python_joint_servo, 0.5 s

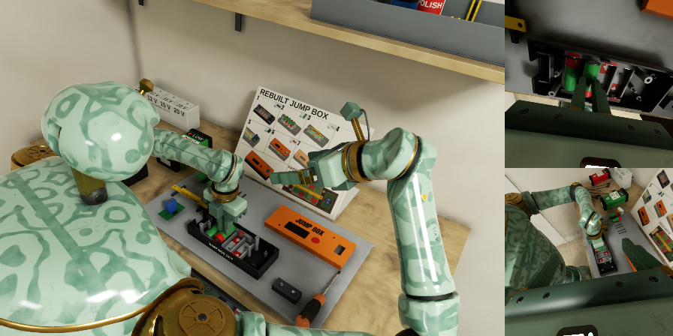R joints 85 50 -35 110 -85 100 -49, 416 -136 384, -5 84 -53, 100 0 -9, 110. L joints 82 24 -80 112 118 -122 -46, 413 60 64, 0 0 -100, 10 -100 0, 12. Torso joints 285. Base. Camera -56 -440 804, 59 52 -61, 69 -72 5
right.servo_j([1.484, 0.868, -0.612, 1.916, -1.482, 1.742, -0.861])
right.gripper.move(0.110)
left.servo_j([1.423, 0.420, -1.392, 1.961, 2.057, -2.134, -0.809])
left.gripper.move(0.012)
torso.move(0.285)
base.move(0.000, 0.000, 0.000)

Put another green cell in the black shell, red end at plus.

right.servo_j([1.486, 0.867, -0.613, 1.912, -1.482, 1.745, -0.863])
left.servo_j([1.362, 0.415, -1.378, 1.945, 2.004, -2.144, -0.826])
torso.move(0.284)
